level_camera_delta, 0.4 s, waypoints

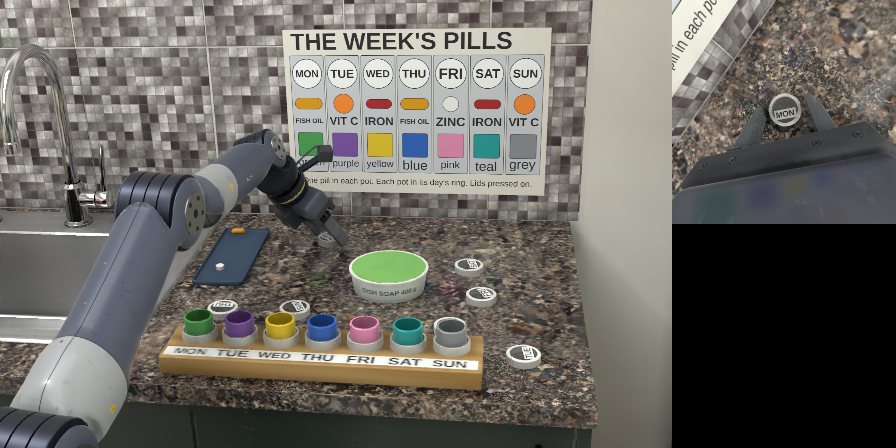R -41 658 1534, 46 80 39, 65 0 -76, 59. Base. Camera 1535, -2 39 92, 100 4 0

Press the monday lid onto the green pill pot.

R501502501500500500500 B500500500
